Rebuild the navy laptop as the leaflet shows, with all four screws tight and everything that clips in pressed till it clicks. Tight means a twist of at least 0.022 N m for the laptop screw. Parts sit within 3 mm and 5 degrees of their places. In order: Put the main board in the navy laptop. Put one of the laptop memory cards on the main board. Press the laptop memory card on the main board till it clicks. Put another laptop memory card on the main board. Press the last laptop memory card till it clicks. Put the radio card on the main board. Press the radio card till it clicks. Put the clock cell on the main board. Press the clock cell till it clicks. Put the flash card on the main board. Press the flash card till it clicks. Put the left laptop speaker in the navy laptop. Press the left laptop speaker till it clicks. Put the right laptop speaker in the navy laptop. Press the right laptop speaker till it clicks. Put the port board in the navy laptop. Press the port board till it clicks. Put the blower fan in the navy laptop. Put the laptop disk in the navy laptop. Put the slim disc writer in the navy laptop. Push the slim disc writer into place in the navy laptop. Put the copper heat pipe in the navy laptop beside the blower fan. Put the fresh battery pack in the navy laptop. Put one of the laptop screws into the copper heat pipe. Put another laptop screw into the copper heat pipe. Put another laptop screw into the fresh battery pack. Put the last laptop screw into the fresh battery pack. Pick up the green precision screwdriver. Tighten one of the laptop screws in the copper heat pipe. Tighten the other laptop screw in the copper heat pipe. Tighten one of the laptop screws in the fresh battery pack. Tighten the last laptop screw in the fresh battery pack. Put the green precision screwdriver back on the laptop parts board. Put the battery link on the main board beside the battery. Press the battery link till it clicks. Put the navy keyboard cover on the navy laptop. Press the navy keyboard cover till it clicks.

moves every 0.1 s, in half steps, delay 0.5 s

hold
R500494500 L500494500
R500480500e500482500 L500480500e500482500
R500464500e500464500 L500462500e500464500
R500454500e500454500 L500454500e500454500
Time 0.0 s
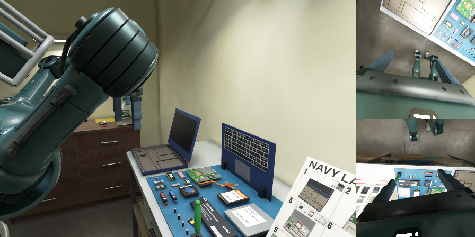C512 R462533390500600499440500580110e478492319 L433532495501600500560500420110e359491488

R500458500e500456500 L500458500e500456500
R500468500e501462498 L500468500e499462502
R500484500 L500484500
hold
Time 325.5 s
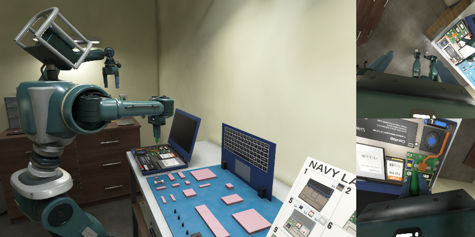C512 R465593553500600500415500552017e482535480 L391521592501600500578500438110e321480566

R501508498500620500500
R501508498499626502500
R501510498499628502500
R501510498499628502500
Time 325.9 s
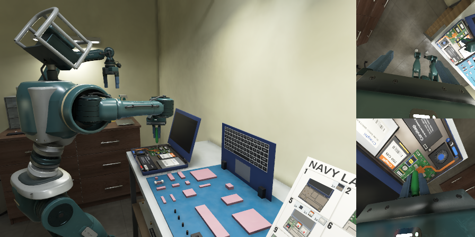C512 R465594554500600500401500515017e482535480 L391521592501600500578500438110e321480566

R501512498499628502500
R501512498499628502500
R499512497500628500500
R499514497500626500500
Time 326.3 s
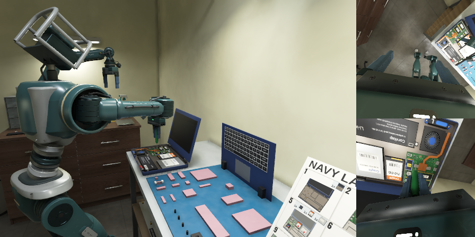C512 R465594553500600500445500583017e482536480 L391521591501600500578500438110e321480566

R498514499499626502500e499504502
R500516500499628502500
R498516499499628502500
R498516499500628500500
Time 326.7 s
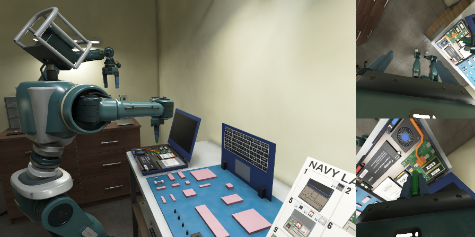C512 R465594553500600500531500595017e482537480 L391520591501600501578500438110e321480566

R500518500500628500500
R500518500499626502500
R500518500499628502500
R500518500500628500500
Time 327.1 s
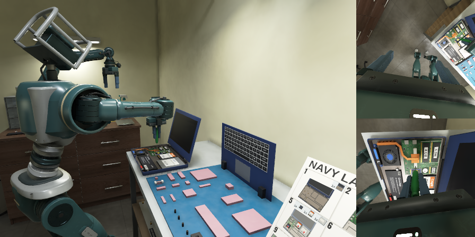C512 R465594553500600500594500535017e482537480 L391520591501600501578500438110e321480566

R500518500500628500500
R502518501500628500500
R502518501499628502500
R502518501499628502500
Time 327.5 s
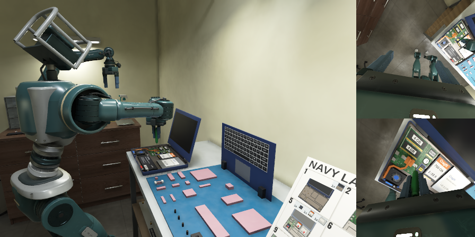C512 R465594553500600500586500449017e482538480 L391520591501600501578500438110e321480566

R503518499500628500500
R503518499500620500500
R503518499500578500500
R503518499500534500500
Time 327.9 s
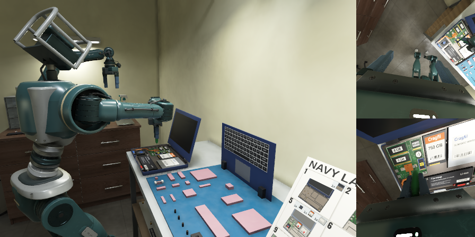C512 R464594553500600500513500401017e481540481 L391520591501600501578500438110e321480566

hold
hold
R503506499
R501494498
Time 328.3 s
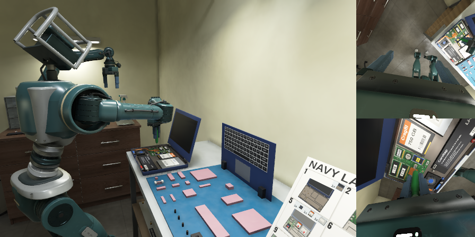C512 R464594554500600500435500424017e481541480 L391520591501600501578500438110e321480566

R499484502
R495478504500500500500
R495486506
hold
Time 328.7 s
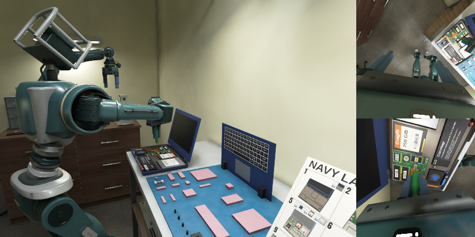C512 R464594554500600500430500428017e481541480 L391520591501600501578500438110e321480566

R500500500
hold
hold
hold
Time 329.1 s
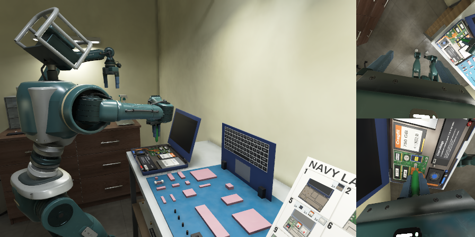C512 R464591554500600500430500428017e481540481 L391520592501600500578500438110e321480566

hold
R498494499500496500500
R498488499500488500500
R496488498500464500500
R495492497500438500500
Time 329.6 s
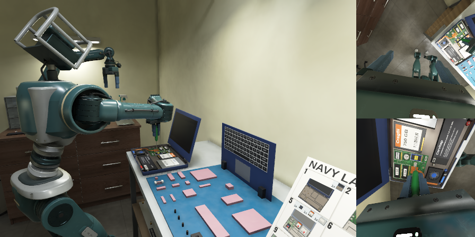C512 R464591554500600500430500428017e481539481 L391521592501600500578500438110e321480566

R493496496500414500500
R491498495500400500500
R490498493500394500500
R490498493500392500500
R491498495500396500500
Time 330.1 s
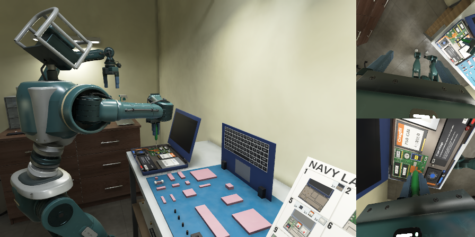C512 R463589554500600500444500417017e481538481 L391521592501600500578500438110e321480566

R491498495501398498500
R489498494501398498500
R490498493500396500500
R491498495500394500500
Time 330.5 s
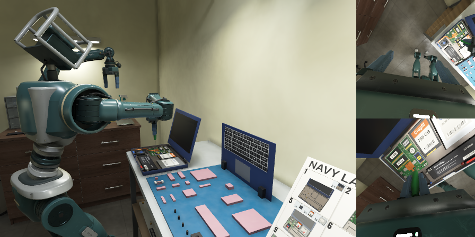C512 R461589553500600500512500401017e482537480 L391521592501600500578500438110e321480566

R491500495500392500500
R489500494500392500500
R489500494500390500500
R489500494500390500500
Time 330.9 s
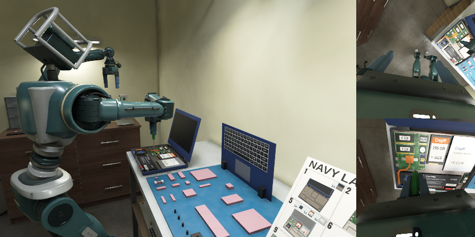C512 R459588552500600500576500435017e482536480 L391521592501600500578500438110e321480566

R490500493500392500500
R490500493500392500500
R491500495500392500500
R491500495500390500500
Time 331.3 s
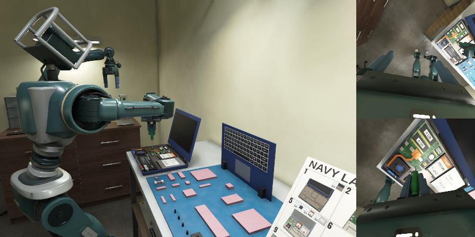C512 R457588550500600500600500507017e482535480 L391521592501600500578500438110e321480566

R489500494500390500500
R490500493501392498500
R490500493501392498500
R491500495500392500500
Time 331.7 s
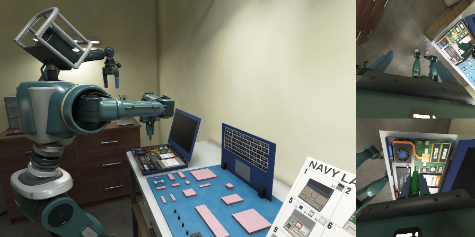C512 R455588549500600500566500575017e483535479 L391521592501600500578500438110e321480566

R491500495500390500500
R489500494500390500500
R490500493500392500500
R489500494500392500500
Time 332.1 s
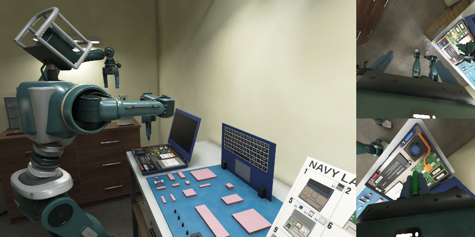C512 R453588548500600500493500600017e483534479 L391521592501600500578500438110e321480566

R489500494500392500500
R491500495500404500500
R495502497501422498500
R496508498501452498500
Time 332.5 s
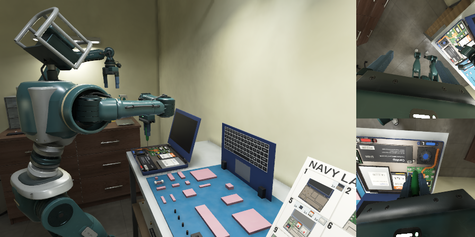C512 R451588547500600500425500566017e483534479 L391521592501600500578500438110e321480566

R496512498500476500500
R497510496
hold
R500500500
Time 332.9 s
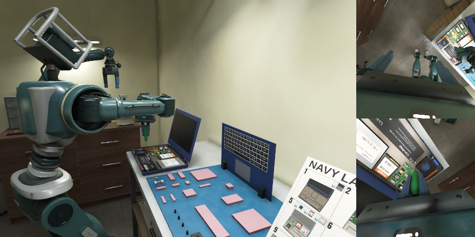C512 R449588546499600500400499500017e483533478 L391521592501600500578500438110e321480566

hold
hold
hold
hold
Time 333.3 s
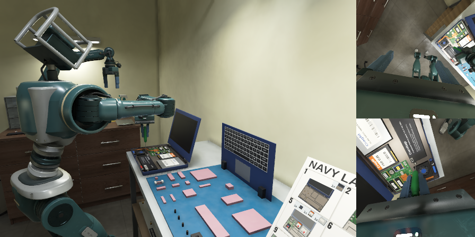C512 R449590545500600500401500483017e483534478 L391521592501600500578500438110e321480566

R502508496
R501514494
R501516494
R502514496
R501512498
R500508500
R500504500
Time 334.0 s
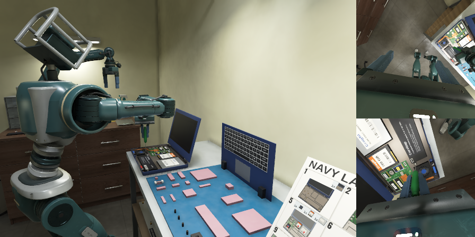C512 R449592545500600500401500484017e484535478 L391521592501600500578500438110e321480566

hold
hold
R500504500
R500506500500508500500
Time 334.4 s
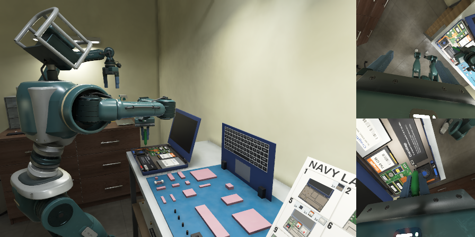C512 R449594544500600500401500484017e484536477 L391521592501600500578500438110e321480566

R502506501500550500500
R502506501500596500500
R503506499500620500500
R501506498500626500500
R501506498500626500500
R501506498500626500500
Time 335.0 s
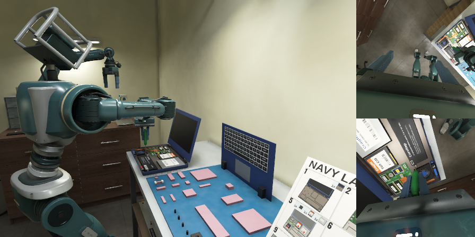C512 R449594544500600500401500489017e484536478 L391521591501600500578500438110e321480566

R501506498500626500500
R501506498502628501500e501504498
R501506498502628501500
R500506500499626502500
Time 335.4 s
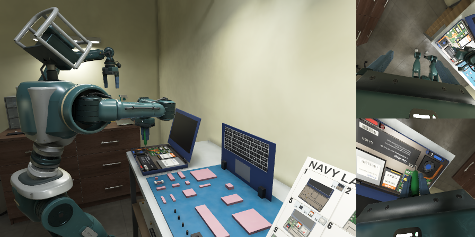C512 R449594544500600500425500567017e484538477 L391521592501600500578500438110e321480566

R500506500499626502500
R498506499500626500500
R498506499500628500500
R500506500502626501500
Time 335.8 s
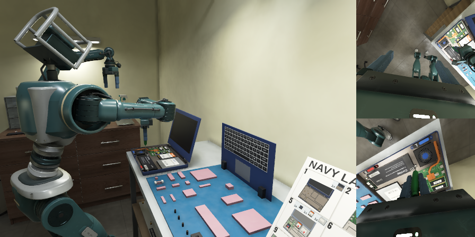C512 R449594544500600500506500600017e484538477 L391521591501600500578500438110e321480566

R499506502502626501500
R499506502500626500500
R499506502500628500500
R499506502502626501500
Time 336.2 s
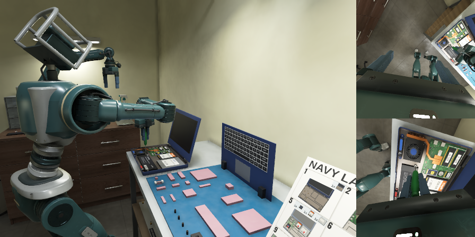C512 R449594543500600500582500558017e483540477 L391521591501600500578500438110e321480566

R499506502502626501500
R501506503500626500500
R501506503500626500500
R501506503500628500500
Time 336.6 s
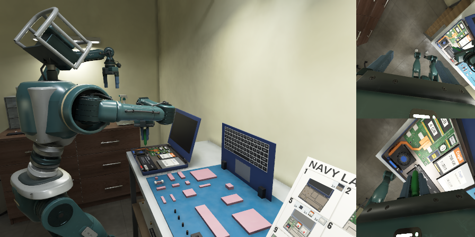C512 R449594544500600499596500472017e483542477 L391521591501600500578500438110e321480566

R502506501502628501500
R502506501502618501500
R502506501500576500500
R502506501500532500500
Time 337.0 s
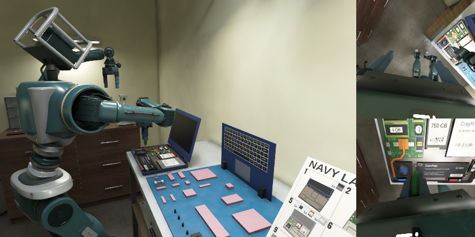C512 R448594544500600499538499408017e482545477 L391521591501600500578500438110e321480566

hold
hold
R502500501
R502494501500492500500
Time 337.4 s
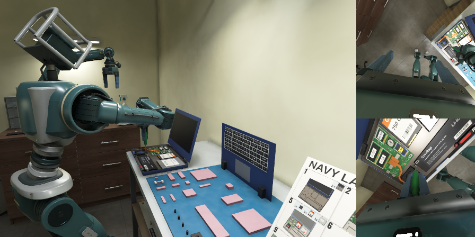C512 R449594544500600500456500410017e482548477 L391521591501600500578500438110e321480566

R500492500500450500500
R498494499501404498500
R500498500501380498500
R500500500500376500500
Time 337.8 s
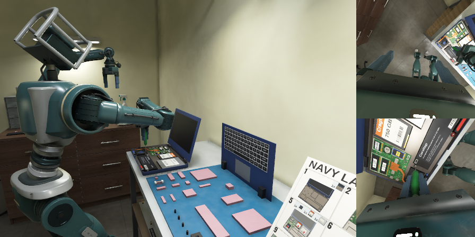C512 R449594544500600500451500413017e482548477 L391521591501600500578500438110e321480566

R501500498500376500500
R501500498500376500500
R499500497501376498500
R500500500501376498500
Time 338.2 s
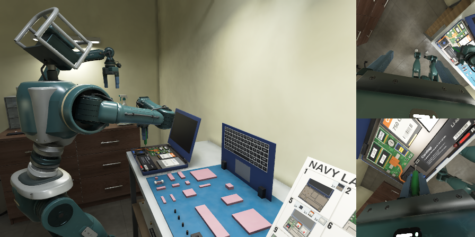C512 R449593544500600500494500400017e482545477 L391521592501600500578500438110e321480566

R500500500500374500500
R500500500500374500500
R501500498500376500500
R503500499500376500500
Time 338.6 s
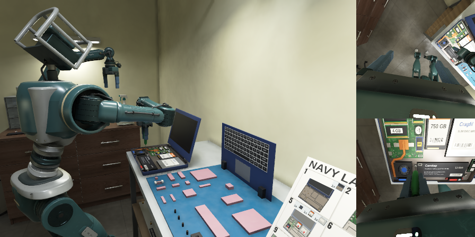C512 R449593544500600500574500433017e483543477 L391521592501600500578500438110e321480566

R502500501500374500500
R502500501501374498500
R500500500501376498500
R500500500500376500500
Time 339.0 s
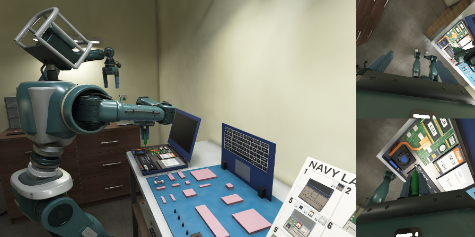C512 R449593544500600500599500516017e483541477 L391521592501600500578500438110e321480566

R501498503500374500500
R501498503500374500500
R500500500500374500500
R500502500501376498500
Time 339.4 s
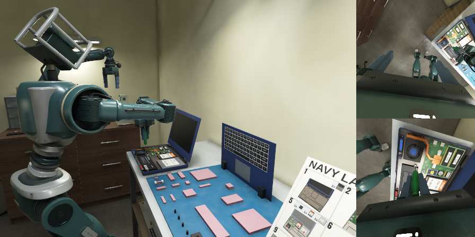C512 R449593544500600500549500587017e484539477 L391521592501600500578500438110e321480566

R500500500501376498500
R499498502501374498500
R499500502498374499500
R499502502498384499500
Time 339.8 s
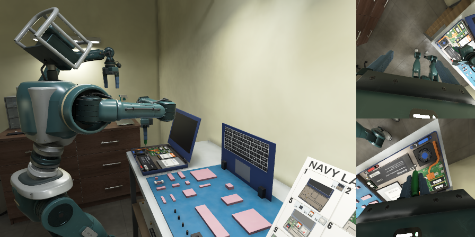C512 R449593544500600500462500593017e484537477 L391521592501600500578500438110e321480566

R500506500500426500500
R500510500500478500500
R500510500500544500500
R502506501500596500500
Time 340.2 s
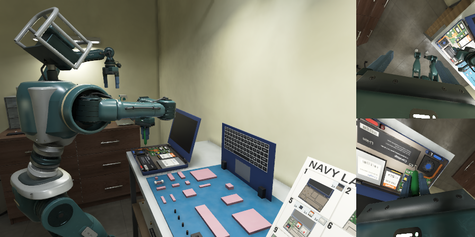C512 R449593544500600501404500528017e484536477 L391521592501600500578500438110e321480566

R503506499500620500500
R503506499500626500500
R501506498500628500500
R501506498500628500500
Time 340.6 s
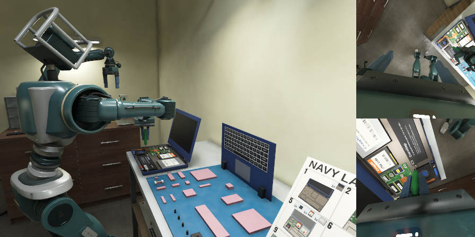C512 R449594544500600500401499489017e484536478 L391521592501600500578500438110e321480566

R501506498500628500500
R501506498500628500500
R501506498500626500500
R500506500500626500500
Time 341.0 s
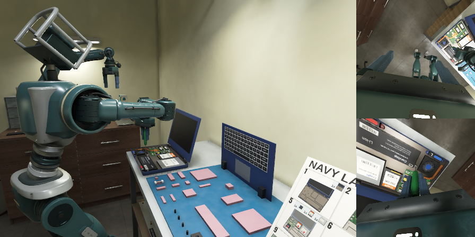C512 R449594544500600500425500566017e484538477 L391521591501600500578500438110e321480566

R500506500500628500500
R498506499500628500500
R498506499502628501500
R500506500502628501500
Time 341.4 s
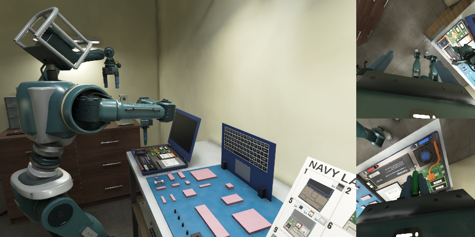C512 R449594544500600500506500600017e484540477 L391521592501600500578500438110e321480566

R499506502500628500500
R499506502500628500500e497508501
R499506502500626500500
R499506502502626501500
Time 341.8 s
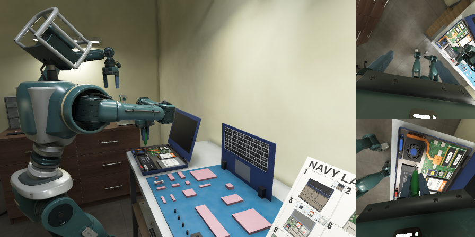C512 R449594544500600500581500558017e483542477 L391521592501600500578500438110e321480566

R499506502502628501500
R499506502500628500500
R501506503500628500500
R501506503500628500500
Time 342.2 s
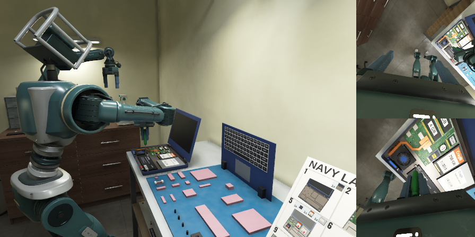C512 R449594544500600499596500472017e483543477 L391520592501600500578500438110e321480566

R502506501502628501500
R502506501502618501500
R502506501500578500500
R502506501500532500500
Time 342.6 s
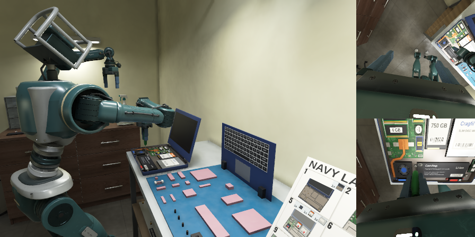C512 R448594544500600499538499408017e482546477 L391521591501600500578500438110e321480566

hold
hold
R502498501
R502494501500494500500
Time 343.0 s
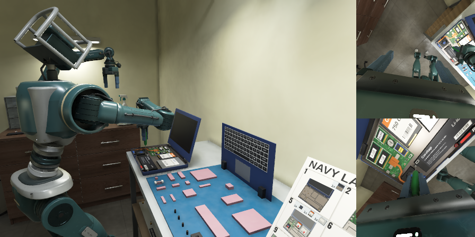C512 R449594544500600500456500410017e481549477 L391521591501600500578500438110e321480566

R500492500500452500500
R498496499501406498500
R498500499501380498500
R501500498500376500500
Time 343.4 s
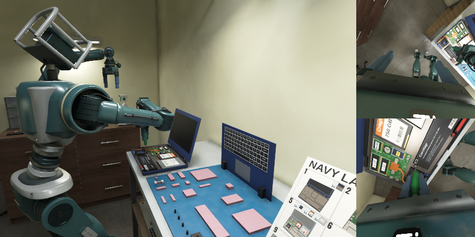C512 R449594544500600500451500413017e481549477 L391521591501600500578500438110e321480566

R501498498500376500500
R501500498500376500500
R500500500500374500500
R500500500501374498500
